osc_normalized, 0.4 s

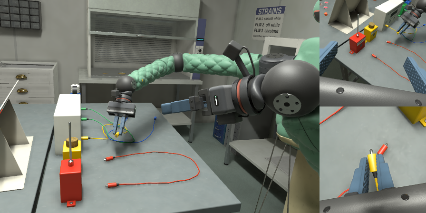R 767 -459 106, 41 47 -78, 75 -66 0, 13. L 861 25 362, 20 -91 -37, -98 -19 -7, 110. Camera 1222 411 512, -58 -77 -28, -81 58 7

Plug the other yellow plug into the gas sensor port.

[0.045, 0.047, 0.005, 0.000, 0.000, 0.000, 1.00, -0.002, 0.001, 0.001, 0.000, 0.000, 0.000, -1.00]
